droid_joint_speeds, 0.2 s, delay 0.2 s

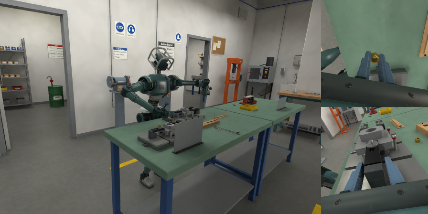R joints 80 74 -111 103 -2 51 -118, 405 -197 75, 11 97 -21, 99 -11 0, 43. L joints 88 57 -79 107 -89 99 115, 443 263 130, 0 0 -100, 91 -42 1, 16. Torso joints 398. Base. Camera 1372 -1460 502, -65 73 -23, 74 67 3

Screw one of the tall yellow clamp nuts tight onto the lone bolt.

[0.00, 0.00, 0.00, 0.00, -0.01, 0.01, 0.00, 1.00, 0.02, -0.78, -0.02, -0.10, -0.01, 0.02, 0.76, 1.00, 0.000, 0.000, 0.000, 0.00]
